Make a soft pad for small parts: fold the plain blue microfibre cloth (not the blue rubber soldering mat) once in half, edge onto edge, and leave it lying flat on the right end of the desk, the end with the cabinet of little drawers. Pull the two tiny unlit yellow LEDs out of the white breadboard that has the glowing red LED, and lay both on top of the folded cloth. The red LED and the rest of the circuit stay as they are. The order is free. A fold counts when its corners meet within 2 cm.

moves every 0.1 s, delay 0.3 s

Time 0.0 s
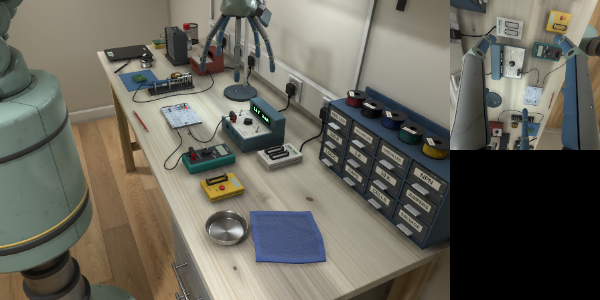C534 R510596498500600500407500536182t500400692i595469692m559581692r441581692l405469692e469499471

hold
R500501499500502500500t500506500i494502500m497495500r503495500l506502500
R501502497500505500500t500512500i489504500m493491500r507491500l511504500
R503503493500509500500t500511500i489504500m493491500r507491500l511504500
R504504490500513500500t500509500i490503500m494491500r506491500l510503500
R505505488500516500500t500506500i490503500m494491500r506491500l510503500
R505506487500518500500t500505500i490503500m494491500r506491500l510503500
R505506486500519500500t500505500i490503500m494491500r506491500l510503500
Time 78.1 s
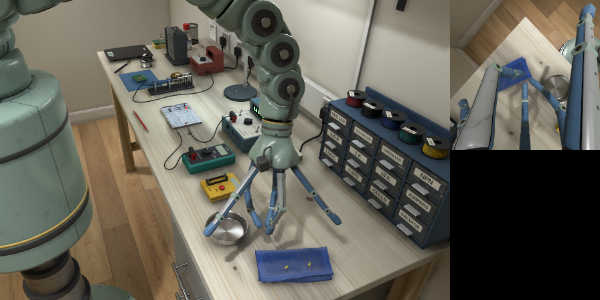C534 R518638386495597475474522594019t500485691i636456668m509513691r491513691l363456667e489521409

R481489505512500499500
R487493503508501500500
R496497501
R499499501501500500500
hold
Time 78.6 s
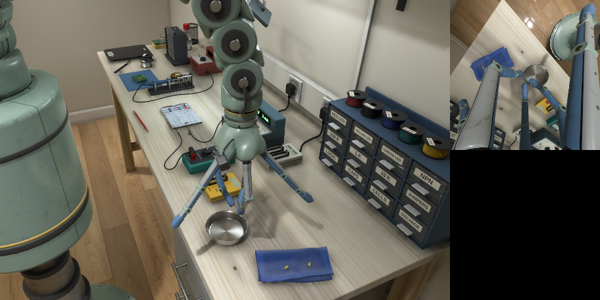C534 R506630391500600499474501597019t500485691i636456668m509513691r491513691l363456667e477508393

hold
hold
hold
hold
hold
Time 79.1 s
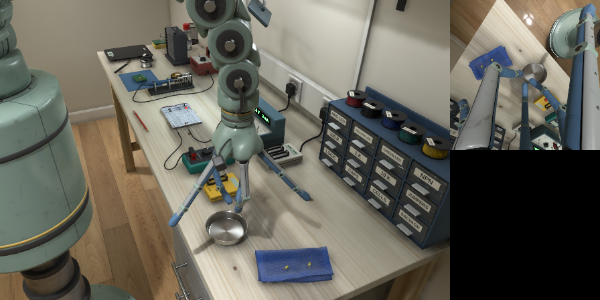C534 R506630392500600500474500597019t500485691i636456668m509513691r491513691l363456667e477508393

hold
hold
hold
hold
hold
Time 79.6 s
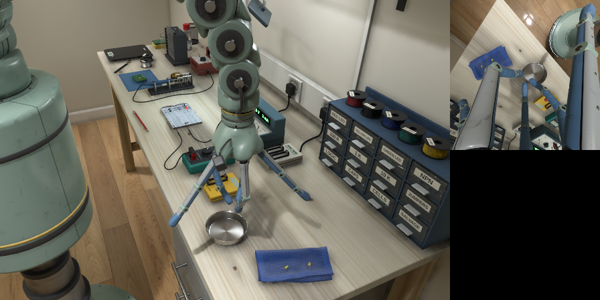C534 R506630392500600500474500597019t500485691i636456668m509513691r491513691l363456667e477508393

done
